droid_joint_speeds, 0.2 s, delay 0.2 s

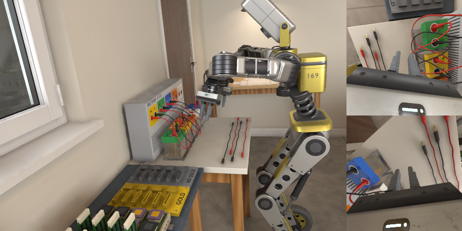R joints 98 52 -109 124 76 -79 0, 388 -204 134, 17 -9 -98, -95 26 -18, 22. L joints 107 42 -111 122 78 -89 -33, 409 201 182, 24 29 -93, 91 -39 11, 22. Torso joints 372. Base. Camera 144 1418 579, 31 -91 -29, -95 -29 -11

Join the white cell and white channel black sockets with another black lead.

[-0.15, -0.59, -0.14, -0.14, 0.08, -0.34, 0.05, 0.80, -0.28, 0.11, -0.21, 0.12, -0.13, -0.07, 0.62, 0.80, 0.000, 0.000, 0.000, 0.00]
